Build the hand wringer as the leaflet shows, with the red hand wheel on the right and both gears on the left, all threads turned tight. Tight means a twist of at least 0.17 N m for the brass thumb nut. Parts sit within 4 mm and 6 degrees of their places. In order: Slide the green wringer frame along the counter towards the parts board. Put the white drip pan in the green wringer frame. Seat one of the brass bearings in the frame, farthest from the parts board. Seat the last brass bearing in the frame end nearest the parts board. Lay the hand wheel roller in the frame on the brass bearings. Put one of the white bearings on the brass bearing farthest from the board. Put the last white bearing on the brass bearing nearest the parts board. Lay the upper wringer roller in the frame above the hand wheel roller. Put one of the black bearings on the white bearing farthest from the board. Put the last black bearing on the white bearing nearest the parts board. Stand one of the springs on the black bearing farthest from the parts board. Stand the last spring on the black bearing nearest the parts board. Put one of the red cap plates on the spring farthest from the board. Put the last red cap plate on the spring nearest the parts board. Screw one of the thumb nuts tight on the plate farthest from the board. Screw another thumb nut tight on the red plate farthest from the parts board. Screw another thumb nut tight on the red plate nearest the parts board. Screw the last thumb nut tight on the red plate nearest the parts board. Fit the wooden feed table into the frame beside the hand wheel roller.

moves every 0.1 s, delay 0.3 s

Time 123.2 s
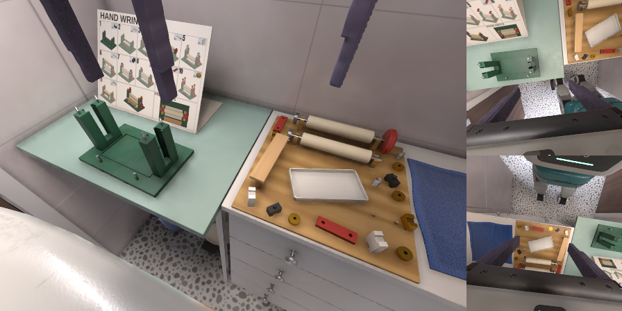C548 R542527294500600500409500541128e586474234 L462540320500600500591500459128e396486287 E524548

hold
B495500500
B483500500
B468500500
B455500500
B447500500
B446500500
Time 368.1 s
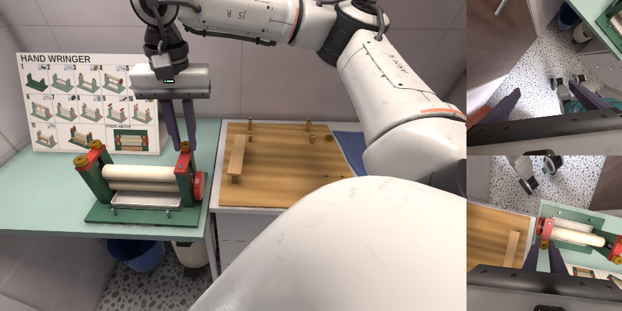C542 R473576341500600500400500507022e547521347 L403542221500600500567500574128e414488147 E452542

R499502500500558500500
R499502500500558500500
R499502501500559500500
R499502501500559500500
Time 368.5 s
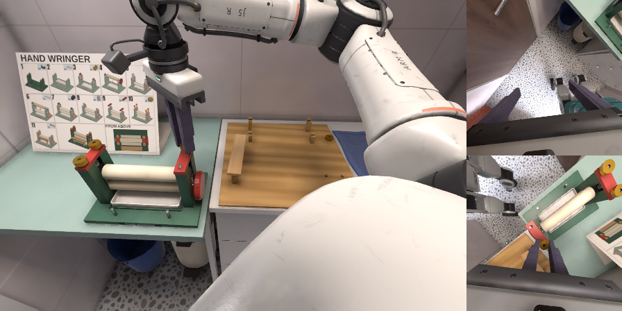C542 R473576341500600500442500581022e547518346 L403542221500600500567500574128e414488147 E452542

R500502501500559500500e500493498
R500502501500559500500
R500502501500559500500
R500502501500558500500
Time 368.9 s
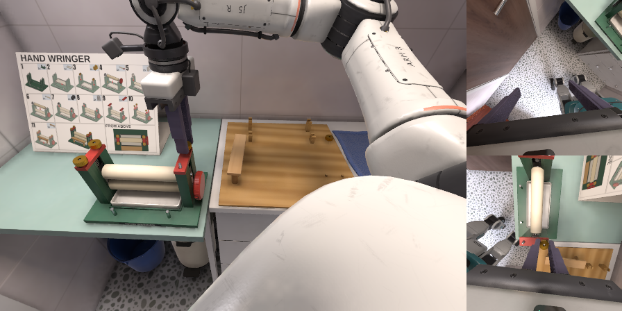C542 R473576341500600500525500597022e547517346 L403542221500600500567500574128e414488148 E452542

R500502501500558500500e500493498
R500502501500559500500
R500502501500559500500
R500502500500559500500
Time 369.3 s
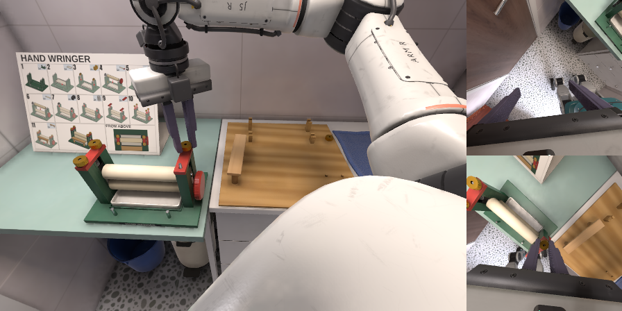C542 R473576341500600500590500543022e548515345 L403542221500600500567500574128e415488148 E452542

R500502500500559500500e501493497
R500502500500558500500
R500502500500554500512
R500502500500534500500
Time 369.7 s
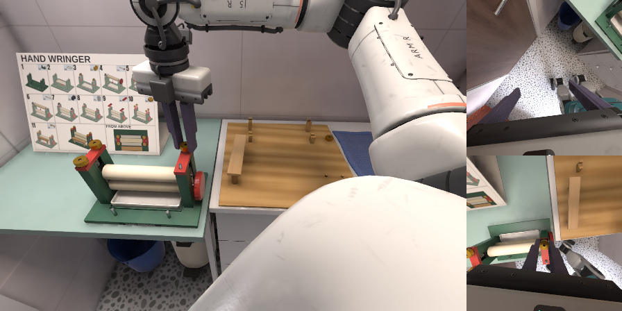C542 R473576341500600500591500458022e548512345 L403542221500600500567500574128e414488147 E452542

R500502500500513500500
hold
hold
hold
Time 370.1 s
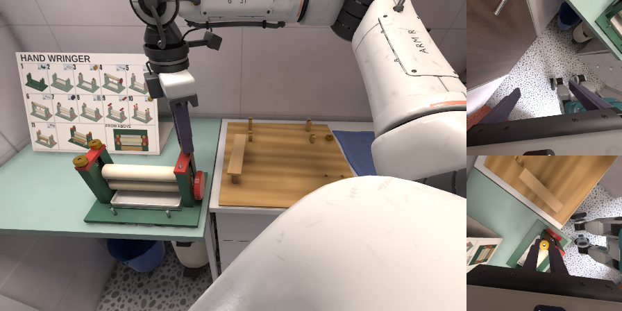C542 R473576341500600500541500409022e548510343 L403542221500600500567500574128e415488148 E452542

hold
hold
R500499501500475500500
R500499501500451500500e500503501
R500499501500442500500
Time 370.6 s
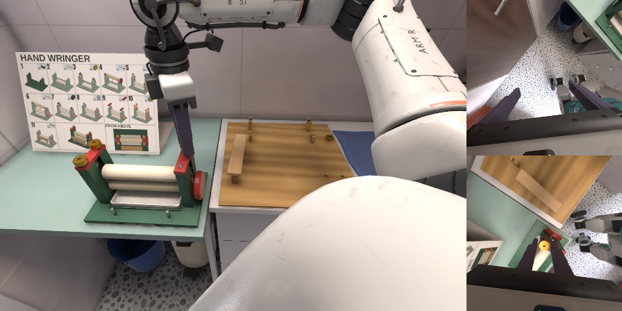C542 R473576341500600500539500408034e548510343 L403542221500600500567500574128e415488147 E452542

R499499500500441500500
R499500500500441500500
R500500500500442500500e500505502
R500499500500442500500
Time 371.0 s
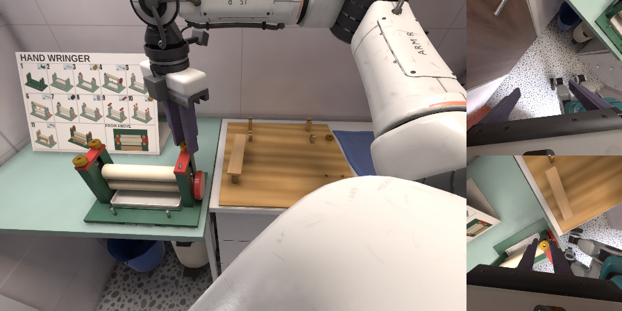C542 R473576341500600500583500444034e548511344 L403542221500600500567500574128e415488147 E452542

R500500500500441500500
R500501500500441500500e499504501
R499500499500441500500
R499499499500441500500
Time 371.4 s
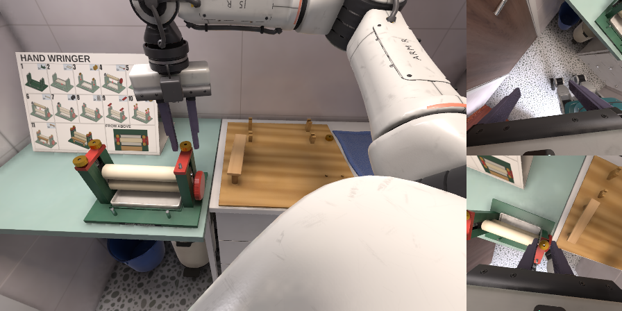C542 R473575341500600500596500528034e548514345 L403542221500600500567500574128e415488147 E452542

R500500500500441500500
R500500500500442500500e500503501
R500500500500442500500
R500500499500441500500
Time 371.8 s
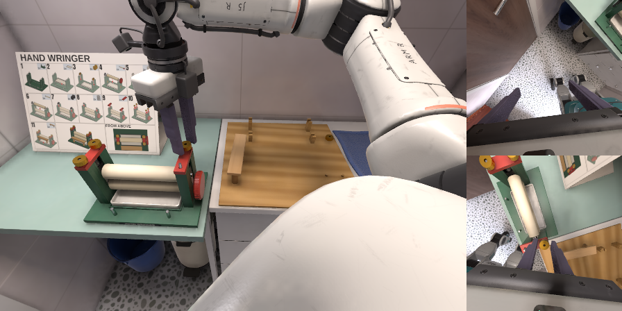C542 R473575341500600500538500592034e547516346 L403542221500600500567500574128e415488147 E452542

R501501500499441500500
R500500500500441500500e499503501
R500500500500442500500
R500500500500442500500
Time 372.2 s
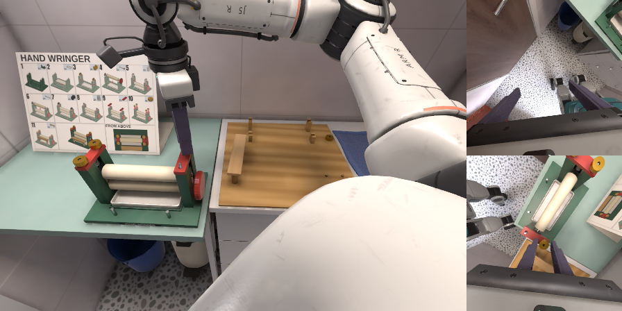C542 R473575341500600500453499588034e547518346 L403542221500600500567500574128e415488147 E452542

R500501500500441499500
R500500500500441500500e499501500
R500500500500441500500
R501499500500441500500
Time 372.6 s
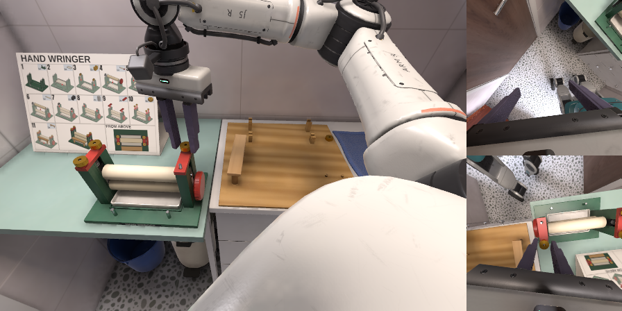C542 R473576341500600500402500520034e547521347 L403542221500600500567500574128e415488147 E452542

R500500500500441500500
R500501501500442500500
R500500500501446500478e499500500
R500500500500466500500
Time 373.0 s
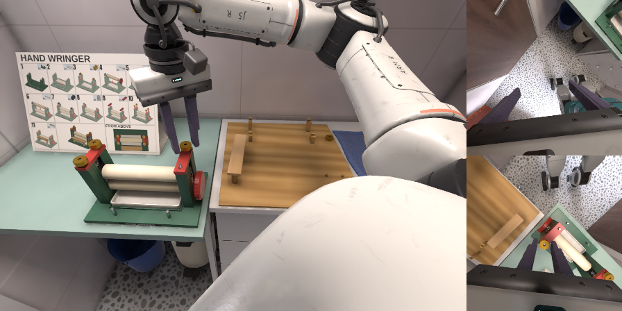C542 R473575341500600500423500437034e547522347 L403542221500600500567500574128e415488147 E452542

R500500500500487500500
hold
hold
hold
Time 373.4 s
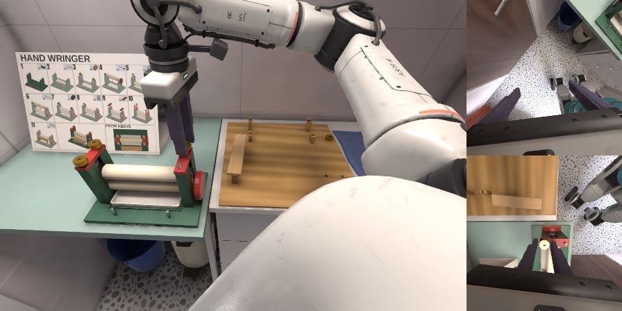C542 R473575341500600500484500401024e546523347 L403542221500600500567500574128e415488147 E452542

R500500500500525500500
R500501500500550500500
R500501500500559500500
R500501500500559499500e500495499
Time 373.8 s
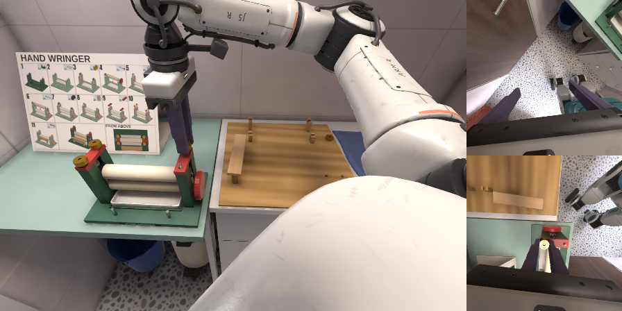C542 R473575341500600500482500402024e546523347 L403542221500600500567500574128e415488147 E452542

R500501500500558500500
R500501500500558500500
R500501500500559500500e501495499
R500501500500559500500
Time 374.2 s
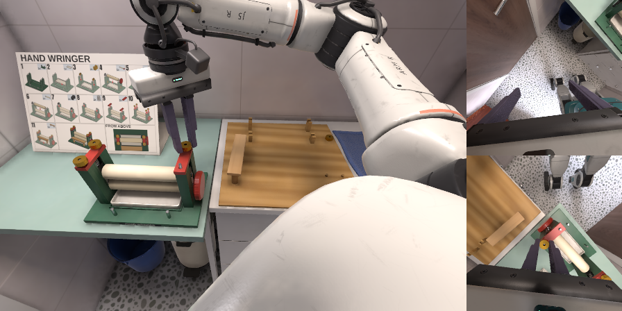C542 R473575341500600500413500451024e546522347 L403542221500600500567500574128e415488147 E452542

R500501500500559500500
R500501500500559500500
R500501500500559500500e501493498
R500501500500559500500
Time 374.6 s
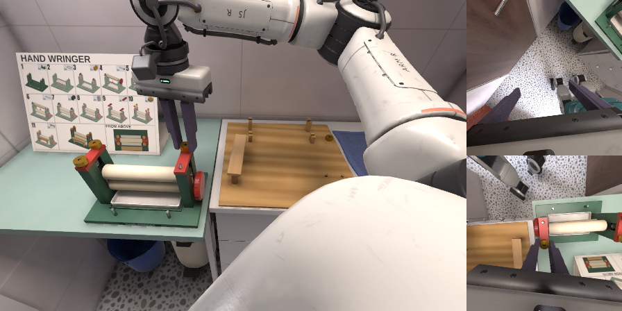C542 R473576341500600500407500536024e547520347 L403542221500600500567500574128e415488147 E452542

R500501500500559500500
R500501500500559500500
R500501500500559500500e501493498
R499501500500559500500
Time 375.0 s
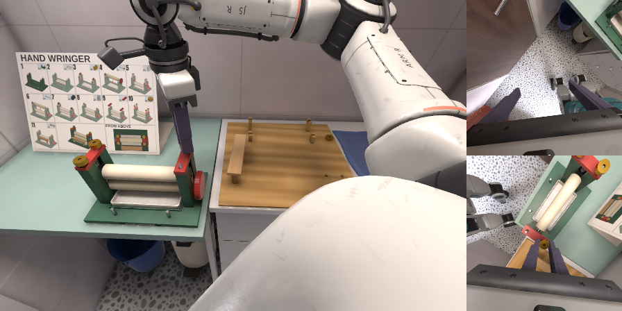C542 R473576341500600500469500595024e547518346 L403542221500600500567500574128e415488147 E452542

R499501500500559500500
R500501501500559500500
R500501501500559500500
R500501501500559500500e501493498
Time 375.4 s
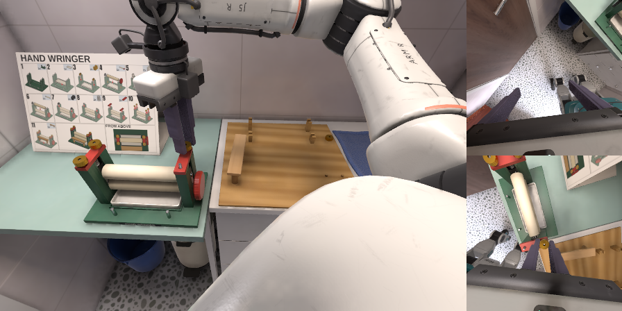C542 R473576341500600500554500584024e547516346 L403542221500600500567500574128e414488148 E452542

R500501501500559500500
R500501501501559500500
R500501501501559500500
R500501501500558500500e500492497
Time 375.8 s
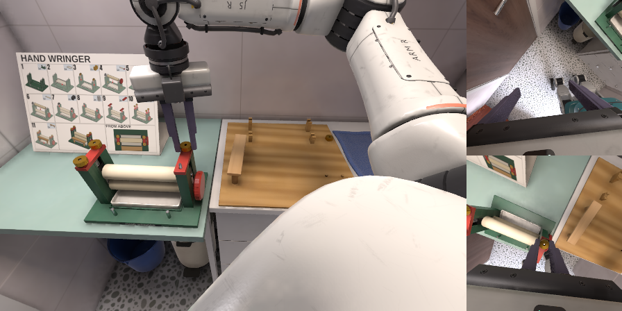C542 R473576341500600500599500512024e548514345 L403542221500600500567500574128e415488147 E452542

R500501501500558500500
R500501501500555500510
R500501501500535500500
hold
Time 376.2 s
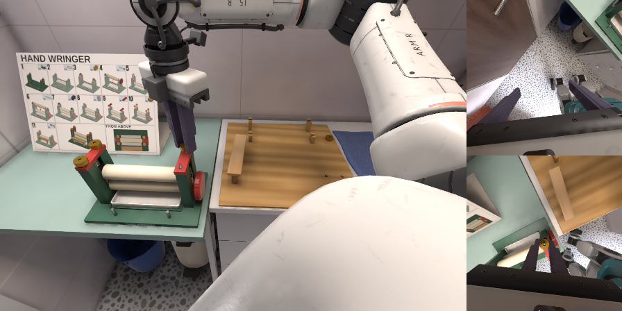C542 R473576341500600500572500431024e548511344 L403542221500600500567500574128e414488147 E452542

hold
R500500500500500500500
hold
hold
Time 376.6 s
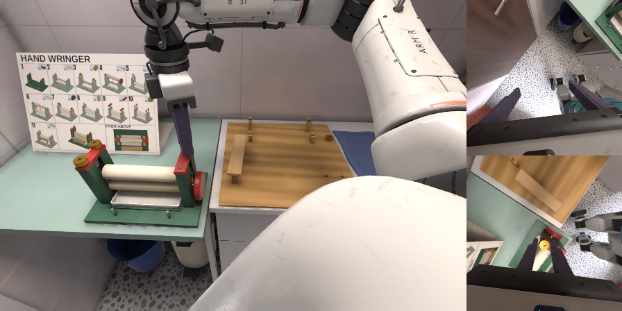C542 R473576341500600500538500407034e548510343 L403542221500600500567500574128e415488147 E452542

hold
R500500500500475500500
R500500500500451500500
R500500500500442500500e499504501
R499500500500441500500
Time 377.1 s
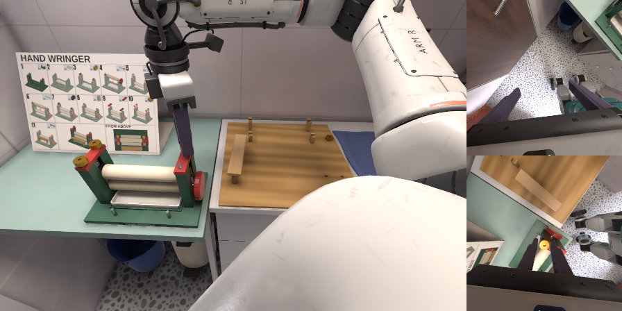C542 R473576341500600500542500409034e548510343 L403542221500600500567500574128e415488147 E452542

R499500500500441500500
R500500500500441500500
R500500500500441500500e500504502
R500500500500441500500
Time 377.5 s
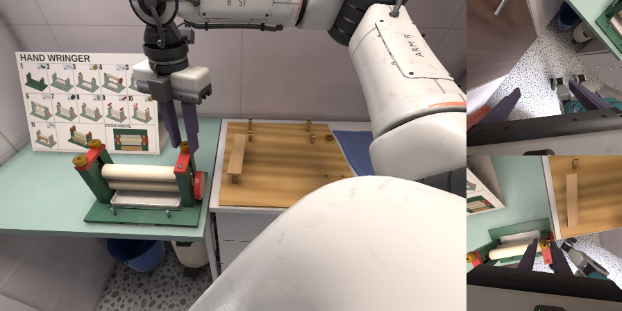C542 R473576341500600500596500473034e548512344 L403542221500600500567500574128e415488147 E452542

R500500500500441500500
R501501500500441500500
R500500500500441501500e501504501
R500500500500442500500
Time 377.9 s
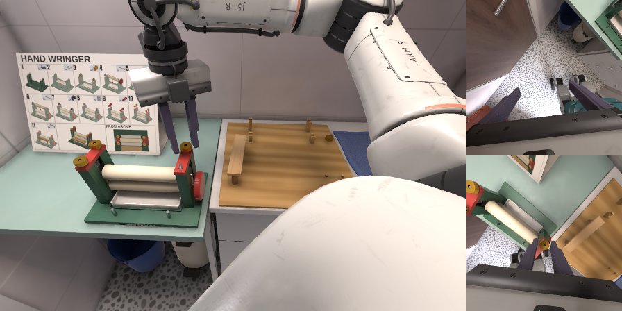C542 R473576341501600500582500558034e547515345 L403542221500600500567500574128e415488147 E452542

R500500500500442500500
R500500500500441500500
R500500500500441500500e500504501
R500500500500441500500
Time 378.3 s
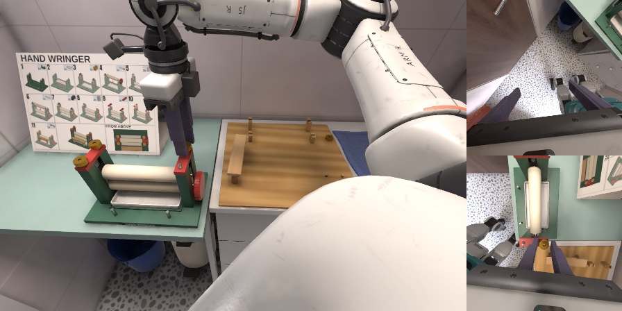C542 R473576341500600500508500600034e547517346 L403542221500600500567500574128e414488147 E452542

R500500500500441500500
R500500500500441500500e499504501
R500500500500442500500
R500500500500442499500
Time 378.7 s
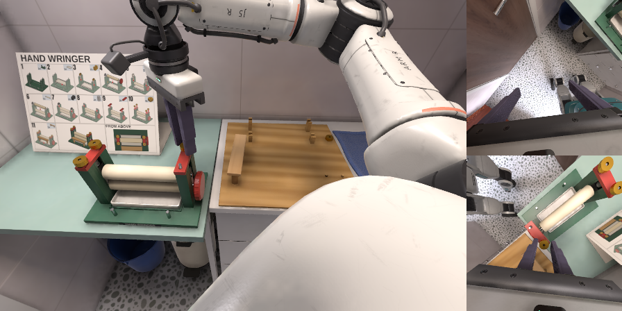C542 R473576341500600500427500569034e547519347 L403542221500600500567500574128e415488147 E452542

R500500500500441499500e498501500
R500500500500441500500
R500500500500441500500
R500500500500441500500
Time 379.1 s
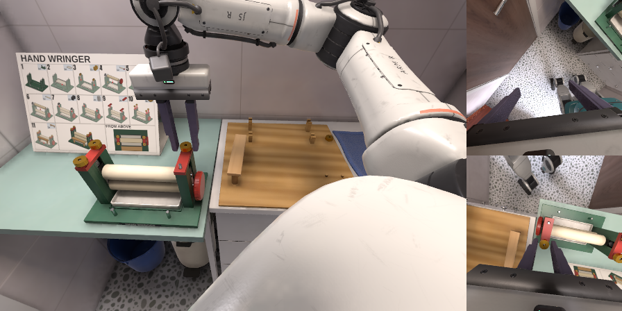C542 R473576341500600500401500488034e547521347 L403542221500600500567500574128e414488147 E452542

R500500500500441500500e499503501
R500500500500445500478
R500501500500466500500
R500501500500488500500
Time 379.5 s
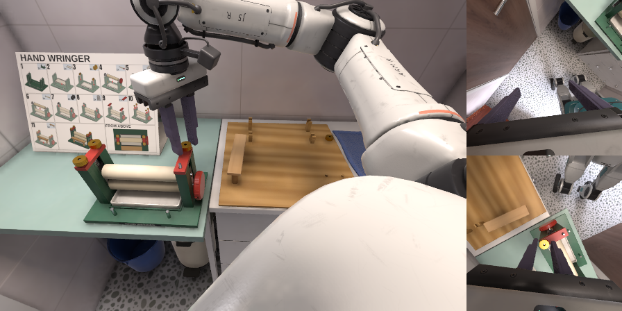C542 R473576341500600500447500415034e546523347 L403542221500600500567500574128e415488147 E452542

hold
hold
hold
R500500500500525500500
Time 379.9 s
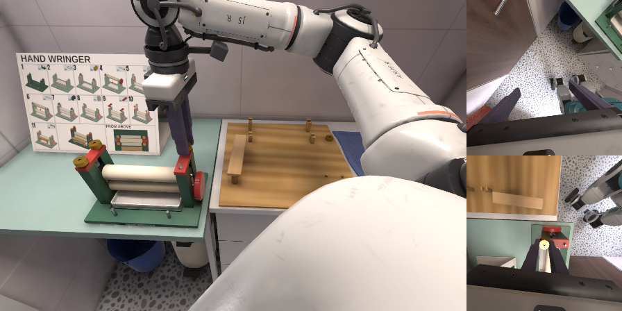C542 R473576341500600500486500401024e546524348 L403543221500600500567500574128e414488147 E452542

R500500500500549500500e500495499
R500500500500558499500
R500500500500559499500
R500500500500559500500e500496499
R500500500501559500500
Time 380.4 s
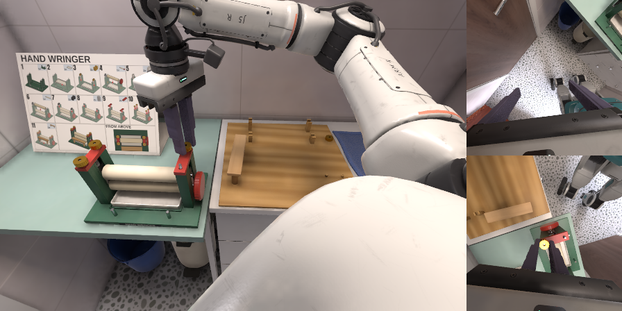C542 R473576341500600500443500418024e546523347 L403543221500600500567500574128e414488147 E452542

R500500500500559500500
R500500500500558500500e501493498
R500500500500558500500
R499500500500559500500
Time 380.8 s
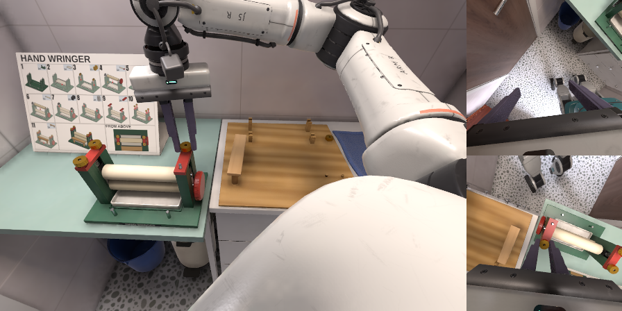C542 R473576341500600500400500493024e547522347 L403542221500600500567500574128e414488147 E452542

R499500500500559500500
R499500500500559500500
R499500500500559500500e501492498
R499500500500559500500
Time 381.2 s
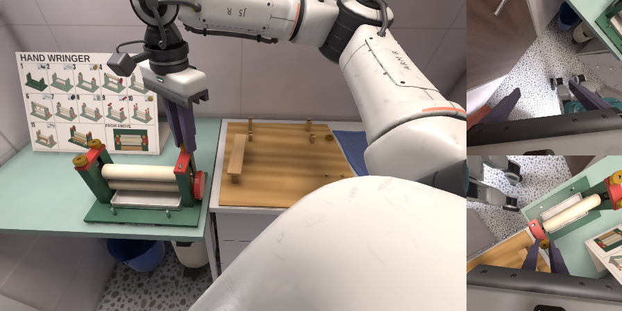C542 R473576341500600500431500572024e547519346 L403542221500600500567500574128e415488147 E452542

R499500500500559500500
R499500500500559500500
R499500500500559500500
R499500500500559500500e501493498
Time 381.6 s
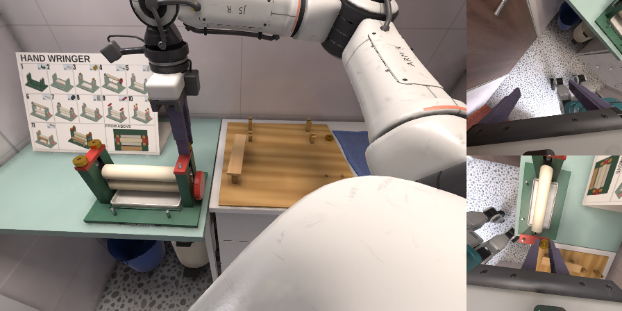C542 R473576341500600500512500599024e547517346 L403542221500600500567500574128e414488147 E452542

R499500501500559500500
R499500501501559500500
R499500501501559500500
R499500501500558500500e500492497
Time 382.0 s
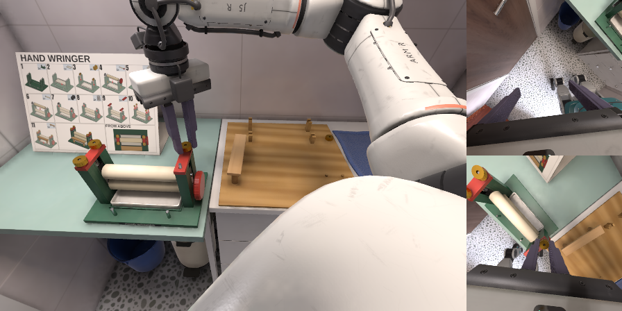C542 R473576341500600500585500553024e547515345 L403542221500600500567500574128e414488147 E452542

R500500501500558500500
R500500501500559500500
R500500501500559500500
R500500501500555500510
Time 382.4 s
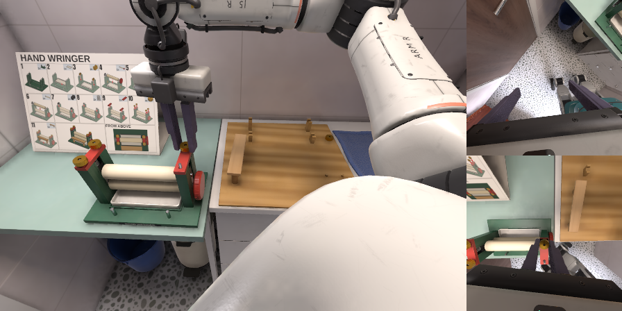C542 R473576341500600500595500469024e548512345 L403542221500600500567500574128e414488147 E452542

R500500501500535500500
hold
R500500500
hold
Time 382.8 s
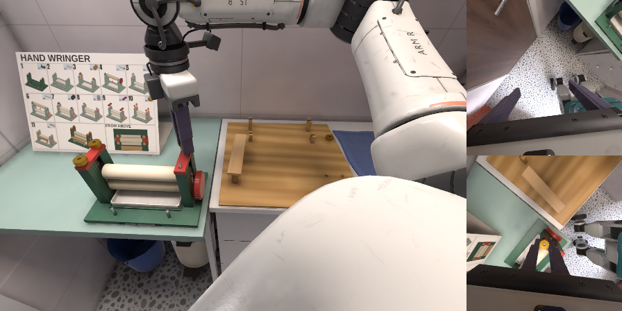C542 R473576341500600500542500409024e548510344 L403542221500600500567500574128e415488148 E452542

hold
R500500500500476499500e499499500
R500500500500451499500
R500501500500442500500
R500501500500441501500
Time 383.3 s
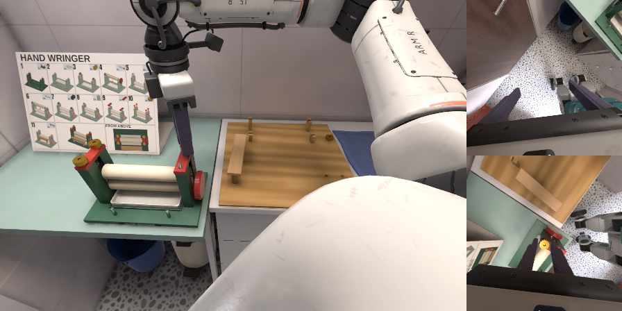C542 R473576341500600500542500409034e548510344 L403542221500600500567500574128e415488147 E452542

R500500500500441500500e500503501
R500500500500441500500
R499499499500441500500
R500500500500441500500
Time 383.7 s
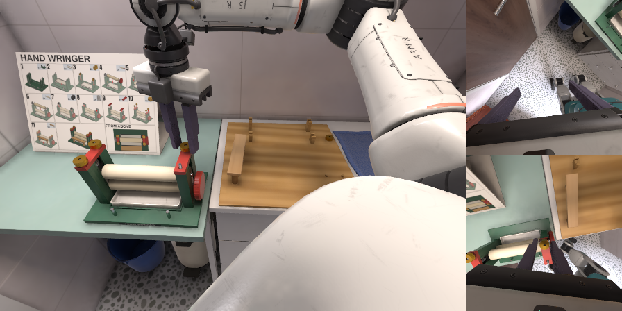C542 R473576341500600500596500473034e548513345 L403542221500600500567500574128e415488147 E452542

R500500500500441500500
R500500500500442500500e501503501
R500500500500442500500
R500500500500441500500
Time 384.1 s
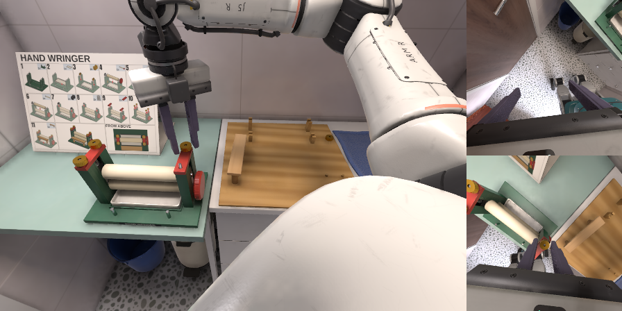C542 R473576341501600500582500558034e547515345 L403542221500600500567500574128e415488147 E452542

R500501500500441500500
R500500500500441500500e501503501
R500500500499441500500
R500500500499442500500
